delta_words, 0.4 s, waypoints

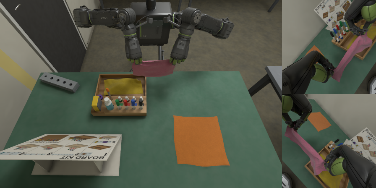R -32 558 540, 0 99 14, 24 14 -96, 0, tips 19 40 123, 23 54 125, 6 46 125, -10 43 56, -22 41 51. L 159 556 533, 0 99 14, 35 -13 93, 0, tips 17 -36 123, 25 -48 125, 5 -45 122, -10 -43 56, -22 -41 51. Base. Camera 760, -2 86 51, 100 2 0

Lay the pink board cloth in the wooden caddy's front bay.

R right 0t500523489i497488495m499487492r500500500l501499500 L right 0 tipaway 0t502476490i494513493m500507495r500500500l500500500 B500396499
